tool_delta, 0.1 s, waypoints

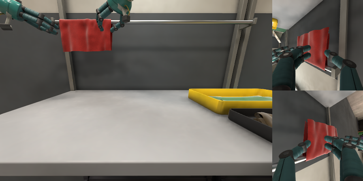R -128 -181 479, -63 45 63, -70 0 -71, 36, tips 0 -27 146, 12 26 146, -12 26 146. L -374 -171 483, 66 36 66, -70 -1 71, 36, tips 0 27 145, 12 -26 146, -12 -26 146. Base. Head 0 13. Camera 134, 0 22 98, 100 0 0

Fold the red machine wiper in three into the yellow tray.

R498494504501501500499t500500500i500500500m500500500 L498504505500500500501t500500500i500500500m500500500 E500501
